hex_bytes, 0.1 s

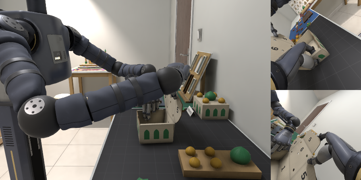R 147 159 705, 32 68 66, 17 -73 66, 79, tips 18 -1 124, 23 93 125, 6 93 125, -10 40 66, -22 39 60. L 48 336 834, 4 100 -5, 7 4 100, 3, tips 17 -39 123, 23 -58 123, 7 -56 123, -10 -44 55, -22 -41 51. Base. Camera 378, 0 24 97, 100 2 0

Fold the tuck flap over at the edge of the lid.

8277FE7FA7F380C72432D800800800800800800800800800800800800800800800800800800800800800FFF800800800800800800800800800800800800800800800800800800
